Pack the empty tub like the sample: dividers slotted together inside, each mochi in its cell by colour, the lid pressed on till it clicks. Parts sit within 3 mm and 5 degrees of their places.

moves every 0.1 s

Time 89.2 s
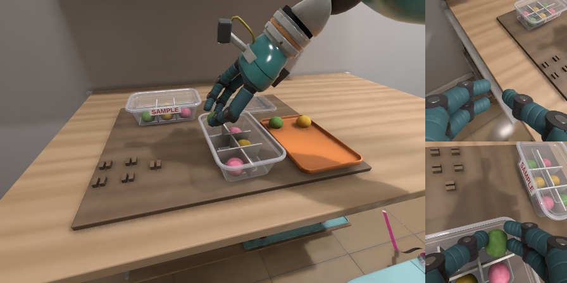C537 R502538326441579514498481598018t500482646i512517647m488519647e606495290 L408513292522575563593502465013t500515646i512486647m488486647e370442190 E486536

R502504500500500499500
R502506500
R501506501
R501505500
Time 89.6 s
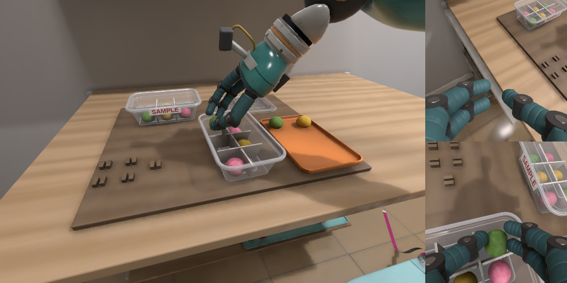C537 R502540326442580514497481598018t500482646i512517647m488519647e606496289 L408513292522575563593502465013t500515646i512486647m488486647e370442190 E486536

hold
R500501500
hold
hold
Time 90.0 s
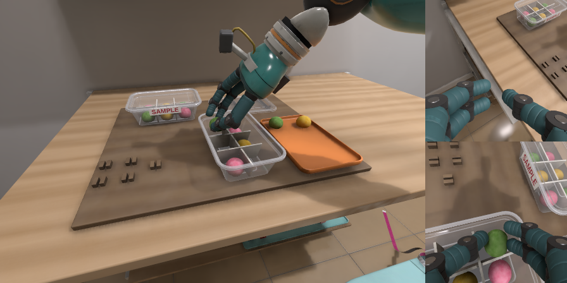C537 R502541326442580514497481598018t500482646i512517647m488519647e606496289 L408513292522575563593502465013t500515646i512486647m488486647e370442190 E486536

hold
Rt500499500i500502500m500500499
Rt500496500i500505500m500503500
Rt500493500i500506500m500504500
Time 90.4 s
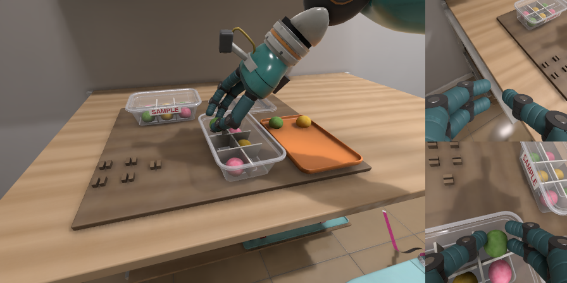C537 R502541326442580514497481598023t500480646i512519647m488520647e606496289 L408513292522575563593502465013t500515646i512486647m488486647e370442190 E486536

Ri500505500m500504500
hold
hold
Ri500501500
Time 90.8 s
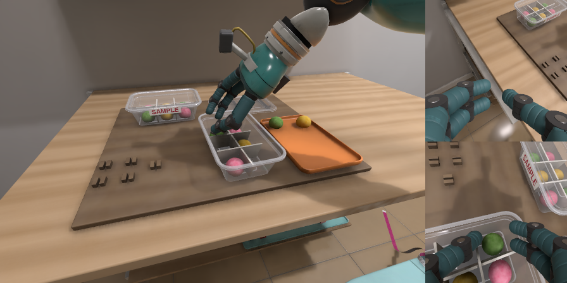C537 R502541326442580514497481598031t500476646i512523647m488523647e606496289 L408513292522575563593502465013t500515646i512486647m488486647e370442190 E486536

hold
hold
R502490500500501500500
R505481501t500497500i500503500m500503500
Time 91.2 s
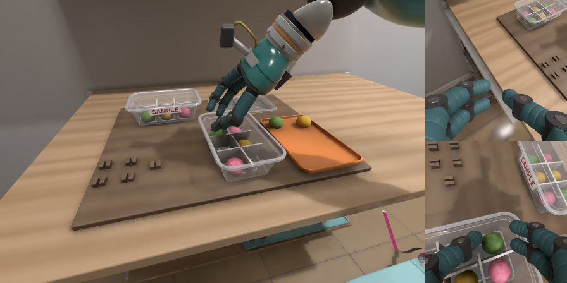C537 R503538326442580515498480598031t500475646i512523647m488524647e607495289 L408513292522575563593502465013t500515646i512486647m488486647e370442190 E486536

R515480505500504500500e513483498
R528484508500507500500
R538490510500510500500
R544497512500512500500
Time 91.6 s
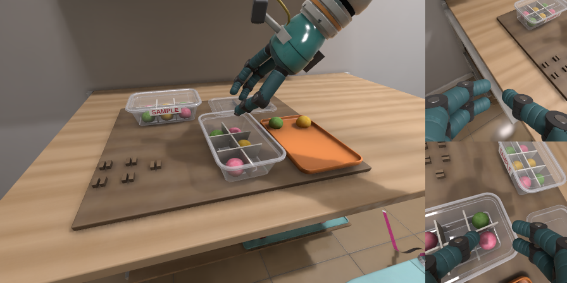C537 R516532330444580522510481598037t500473646i512526647m488526647e615488286 L408514292522575563593502465013t500515646i512486647m488486647e370442190 E486536

R547500514500512500500
R549500514500513501500
R550500515500513501500
R549500514500513500500
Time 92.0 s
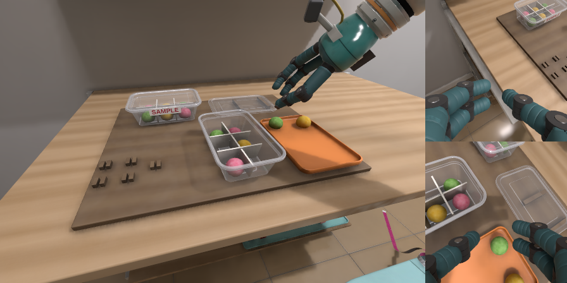C537 R538532337448579532529481594037t500473646i512526647m488526647e628481275 L408514292522575563593502465013t500515646i512486647m488486647e370442190 E486536

R545501513500512500500
R538504512500510500500
R527512509500507500500e507492491
R516519505500504499500
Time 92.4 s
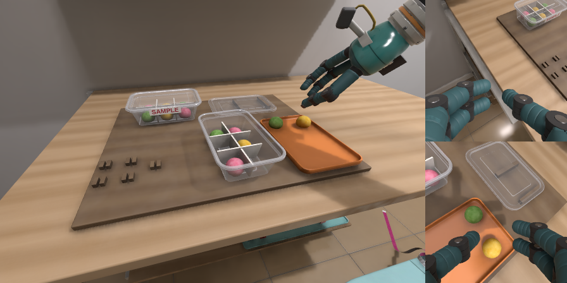C537 R553536341453580538541481589037t500473646i512526647m488527647e633474268 L408514292522575563593502465013t500515646i512486647m488486647e370442190 E486536

R508517502500502499500
R502511500
R500506500
hold
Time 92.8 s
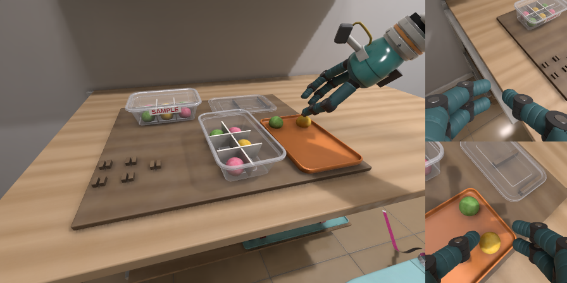C537 R554540342454580539542481589037t500473646i512526647m488527647e633476268 L408513292522575563593502465013t500515646i512486647m488486647e370442190 E486536

hold
hold
R499504499
R498507499
R498511499
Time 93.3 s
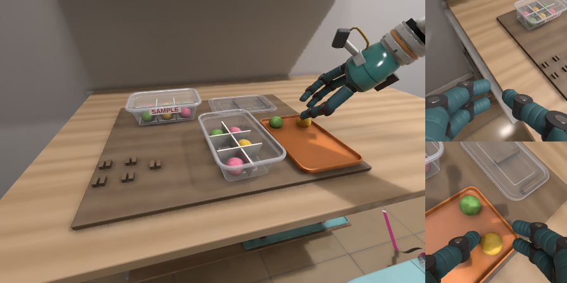C537 R553542341454580539542481589037t500473646i512526647m488527647e633477268 L408513292522575563593502465013t500515646i512486647m488486647e370442190 E486536

R498513499
R499513499
R500511500
R500508500
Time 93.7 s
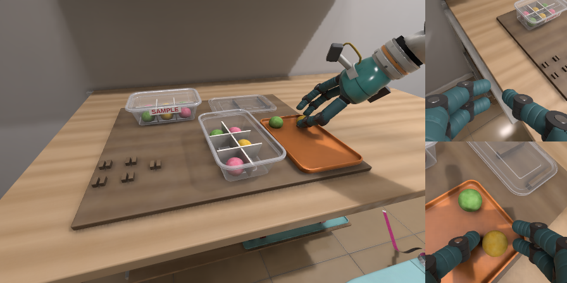C537 R553547341454580539542481589037t500473646i512526647m488527647e632481268 L408513292522575563593502465013t500515646i512486647m488486647e370442190 E486536

R500504500
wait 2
R500500500t500505500i500496500m500496500
Rt500506500i500495500m500495500
Rt500506500i500495500m500495500
